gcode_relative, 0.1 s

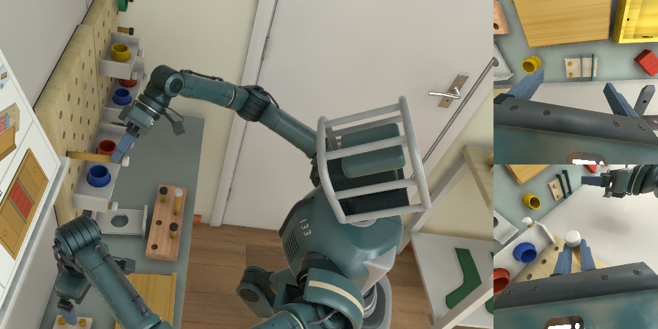R 576 68 373, 24 73 -64, -19 68 71, 15. L 511 328 243, 0 0 -100, 0 100 0, 110. Base. Camera 228 693 1133, 6 -69 -72, -94 -28 18

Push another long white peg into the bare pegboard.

T1 G91 G1 X3.2 Y0.8 Z-0.1 A0.0 B0.0 C0.0 S0.2
